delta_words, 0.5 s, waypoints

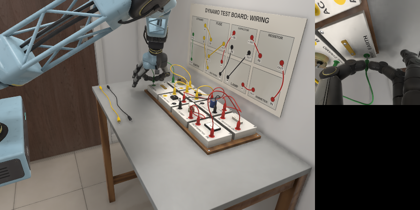R -18 429 1112, -6 91 41, -100 -3 -8, 4, tips 0 -16 158, 30 95 176, 0 11 160, -30 95 176. Camera 503, 0 46 89, 100 0 0

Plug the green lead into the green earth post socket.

R down 12 near 2 tipleft 4 close 4t500518488i500501500m500473481r500500500
